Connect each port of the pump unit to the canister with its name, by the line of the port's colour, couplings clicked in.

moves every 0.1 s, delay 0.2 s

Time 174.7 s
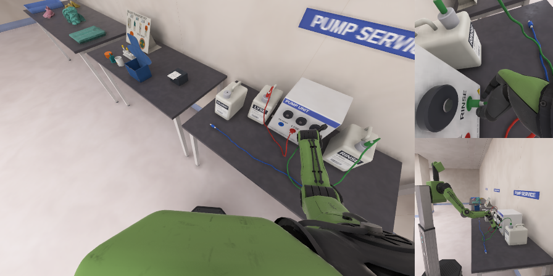C558 R638669354523563574553556436014t515526624i515567625m506543572r490540566e587615266 E504558

R493477479499501496500
R493478479497497495500
R495480481494493494500
R498486486491489494500
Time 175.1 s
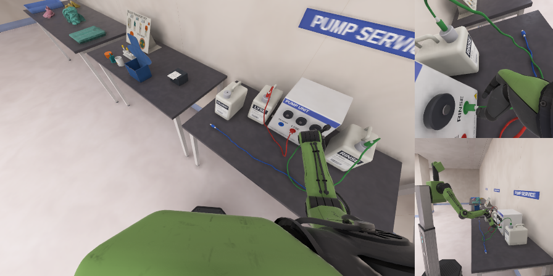C558 R635660346526563573555552435014t515526624i515567625m506543574r490540566e591617255 E504558

R501492490489487494500
R502495491489486494500
R502495491489486494500
R501495491488486494500
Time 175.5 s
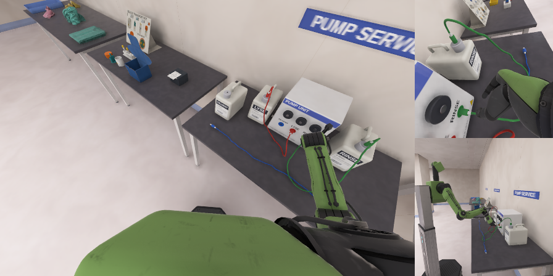C558 R635655340521570568570537440014t515526624i515567625m506543574r490540566e594615249 E504558

R501494492489486494500
R501494492489486494500
R500494492488486494500
R500494491488487494500
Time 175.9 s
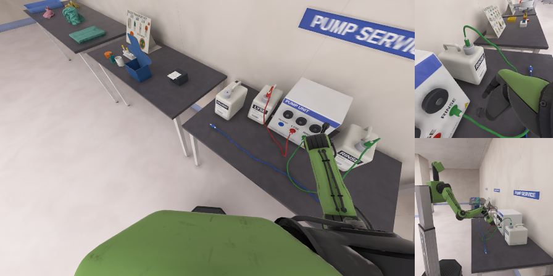C558 R635653335514580559585521451014t515526624i515567625m506543574r490540566e597614246 E504558

R500494491489487494500
R500494492489486494500
R500494492488486494500
R500494492488486494500
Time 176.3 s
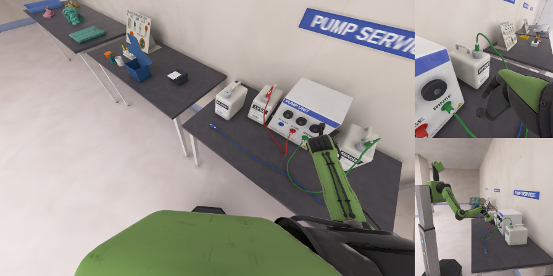C558 R635651331511588547595505468014t515526624i515567625m506543574r490540566e600611242 E504558

R501494492489487494500
R501494492489487494500
R501493493488486494500
R501493493488486493500
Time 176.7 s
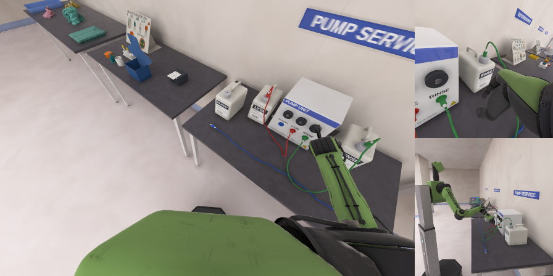C558 R635649327512594533599492488014t515526624i515567625m506543574r490540566e603609239 E504558

R502494493489487493500
R502493493488487493500
R501493492488487493500
R502493493488487493500
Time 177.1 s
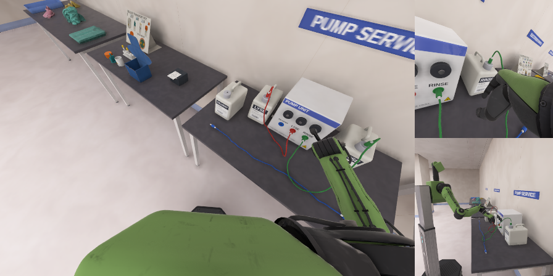C558 R636646323516597519598481511014t515526624i515567625m506543574r490540566e607605236 E504558

R502494493488487493500
R502494493488488493500
R502494493488488493500
R502493494488488493500
